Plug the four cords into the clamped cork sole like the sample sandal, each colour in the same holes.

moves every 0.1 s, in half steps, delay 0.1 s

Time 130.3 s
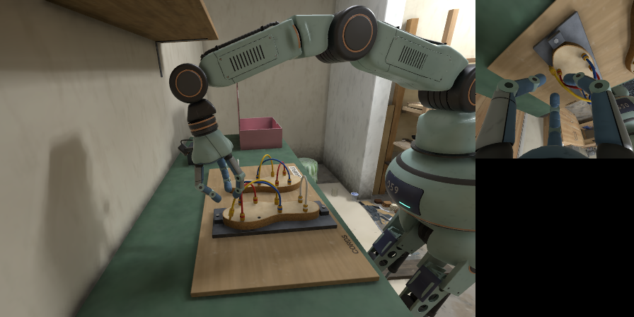C521 R489570372524597497588479543030t500477646i520512646m480512646e557487391

R508528499i496498500m504498500
R504518500t500504500i496498500m504498500
R502512500t500505500i496498500m504498500
Ri496498500m504498500
Rt500505500i496498500m504498500
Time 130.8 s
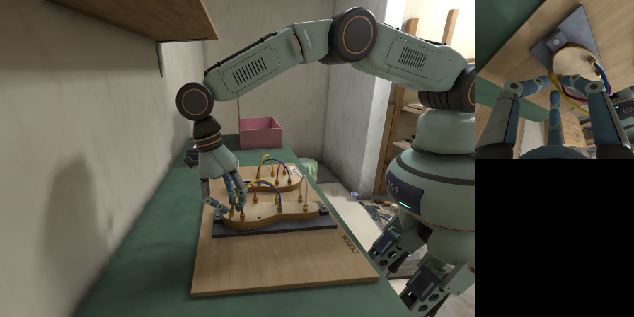C521 R490576372524597497588479543018t500483646i515509646m485509647e557488391

R500500500t500505500i496497500m504497500
Ri496497500m504497500
Rt500505500i496497500m504497500
R500496498t500505500i496497500m505498500
R500490496t500505500i496497500m505498500
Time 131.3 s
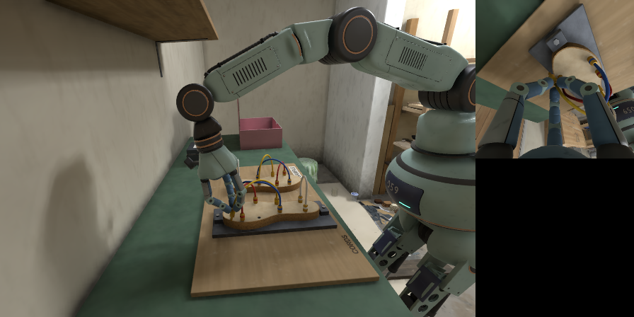C521 R490576372524597497588480543006t500490647i510506647m490505647e557488391

R501484494t500505500i495497500m506497500
R501478492t500505500i494497499m507497499
R501478492t500506499i492496498m508496498
R499482494t500504498i495498497m506497497
R500490496t500510495i486493492m514492492
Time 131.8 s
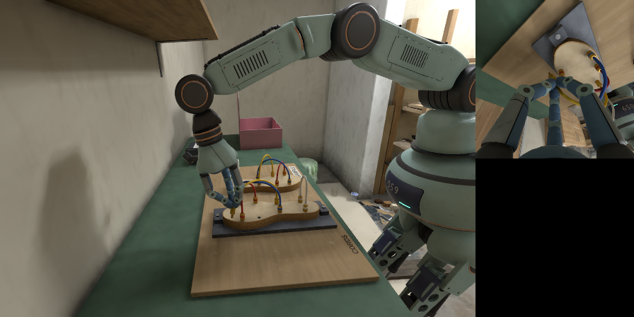C521 R491571370524597497588480543001t500494648i509505649m492504649e558486390

R500496498t500516491i479488486m522488486
Rt500520488i474485482m526485481
hold
hold
hold
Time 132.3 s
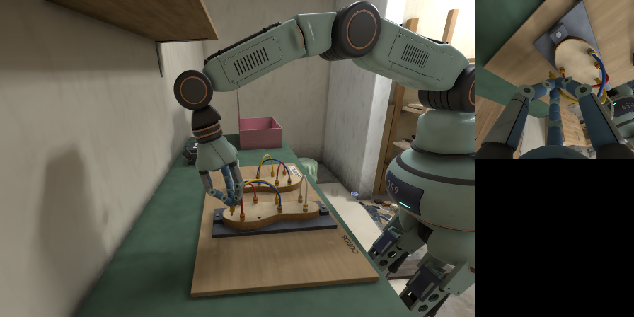C521 R491570370524597497588480543000t500494648i508503648m492504649e558486390

hold
hold
Ri475487482
hold
R504498498502494500500
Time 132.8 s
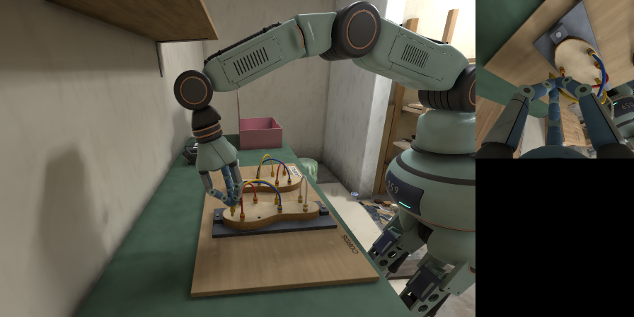C521 R491570370524597497588480543000t500494648i508503648m494502648e558486390

R509496493504486502500
R513496491507474505500
R513494493509462509500
R510498495511454509500
R508500497513450511500
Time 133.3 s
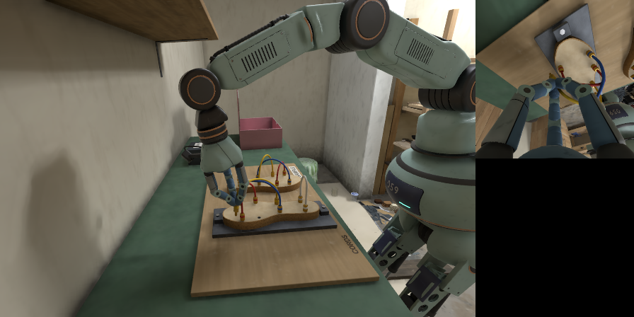C521 R493569368519598508577481561000t500495648i507504648m494502648e561480386

R508502499513446511500
R510502499511448509500
R514504497509448509500
R516506499509446507500
R520506498510446503500
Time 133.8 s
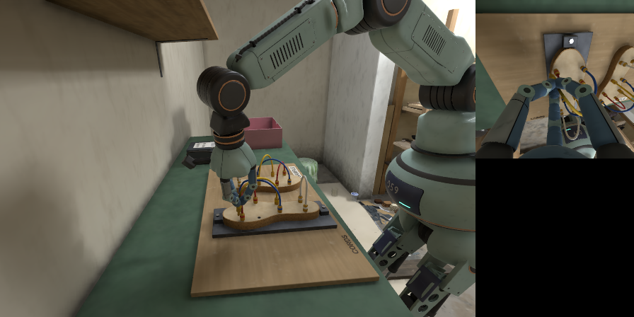C521 R495570368502597523541478589000t500495648i507504648m494502648e568470382

R522506498512446501500
R526506500514448497500
R532506503515448491500
R533506507515454489500
R531508511515462489500
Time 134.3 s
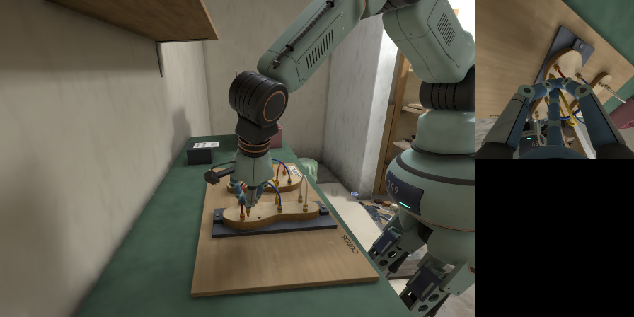C521 R502571369491594533492466594000t500495648i507504648m494502648e573464380

R525508512515472489500
R517506511511482491500
R511506509507490493500
R505504506504496496500
hold
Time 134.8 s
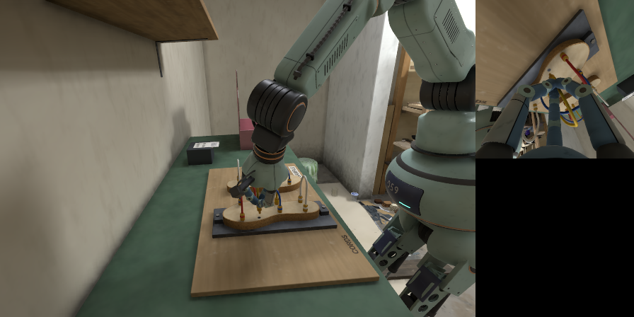C521 R507573372491591541471459586000t500495648i507504648m494502648e574463379

R500500502500500500500
hold
hold
hold
R500502500499500506500
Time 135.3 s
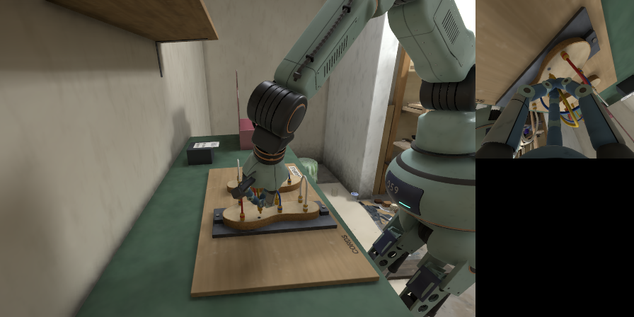C521 R507573372492591541471459586000t500495648i507504648m494502648e574463379

R500504500495500510500
R502506502495500512500
R502506502495500512500
R502506500
R502508500
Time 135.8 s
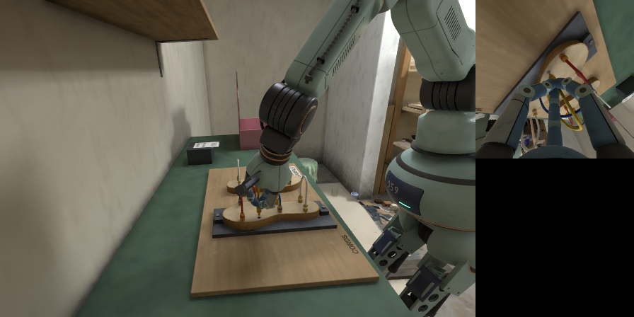C521 R507574372483591537474459588000t500495648i507504648m494502648e576461380

R500512500
R500514500
R500514500
R500514500
R500516500t500515492i481489487m520489487
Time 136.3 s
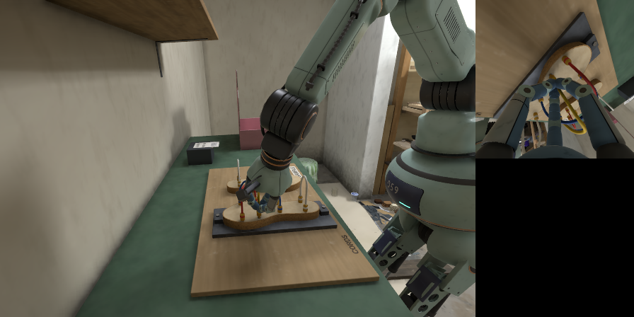C521 R507577372483591537474459588000t500495647i506504648m494503648e575462379

R500518500t500511494i486491491m515492491
R500522502t500507496i490493494m511494494
R500526502500500500500
hold
hold
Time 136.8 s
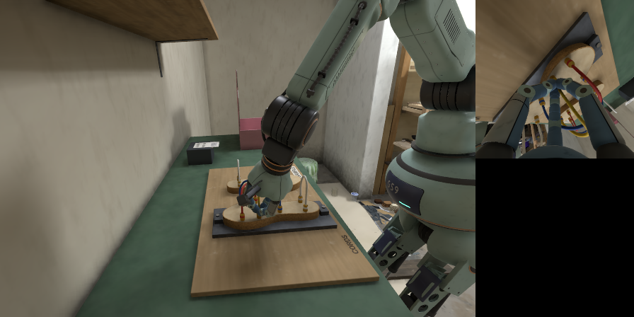C521 R507579372482591538475459587000t500496647i506506648m493504648e575463378

R498506502
R498496502
R498494502
R500496502t500508496i489493493m512493493
Rt500509495i488492492m514493492
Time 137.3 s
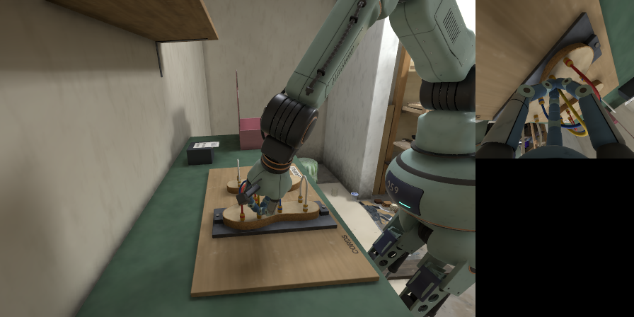C521 R507579372483591538474459587000t500495647i507504648m493503648e575463379

Rt500510495i487492492
Rt500511494i485491491m516492490
Rt500512494i484491490m517491490
Rt500513493i483490489m518491489
Rt500514493i482490488m519490488
hold
R500500500t500502496i493496493m508497493
R500502500t500480500i514507499m487509499
R502498498t500466500i528516499m473517499
R504490496t500470500i529518499m471519499
R509482491498500500500t500480499i521513499m479513499
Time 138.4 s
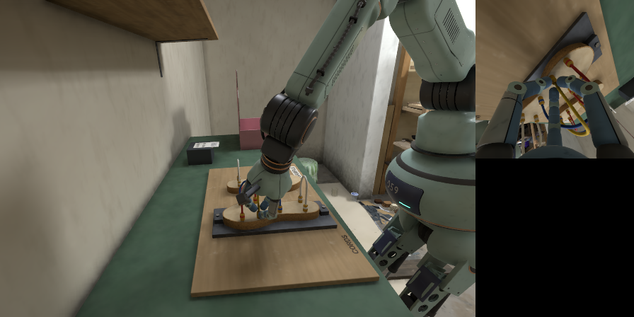C521 R507578372483591538474459588036t500472648i522512647m478512647e575462379

R513468489498502498500i513508499m490506499
R519440490496506498500i507504499m495503500
R526414494496506500500i501501500m496502500
R536396501501498506500i498499500m499500500
R541392506507492509500i497498501m501499500
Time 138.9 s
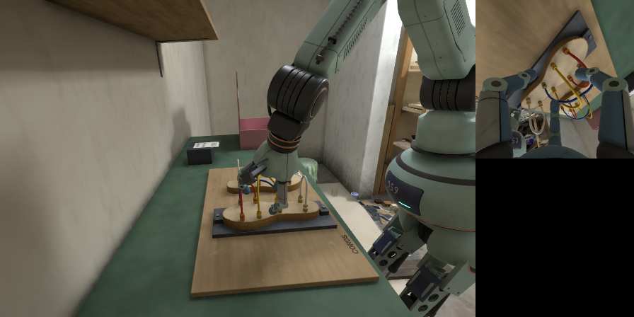C521 R512563370483592535477461589070t500459646i539522646m463522646e586450383

R543402510506494503500
R539420509504500496500
R531448507501502494500
R524472502499502494500
R514490501
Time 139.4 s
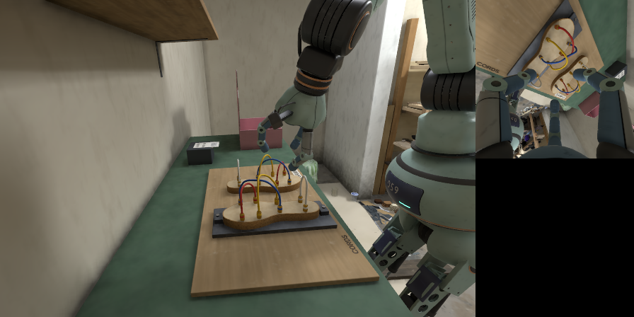C521 R523541372481591538475458587067t500459646i536521647m464521646e598440388

hold
R500500500
hold
hold
hold
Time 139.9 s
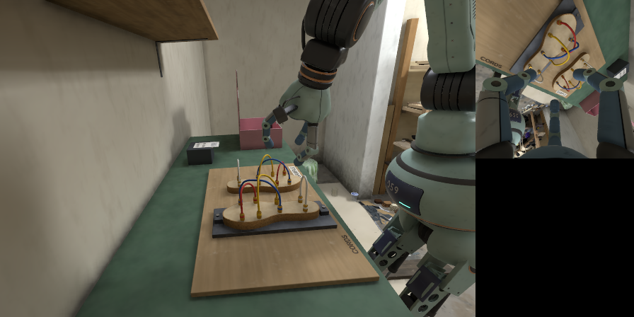C521 R524541372482591538474459587067t500459646i536521647m464521646e599439388

hold
hold
hold
hold
hold
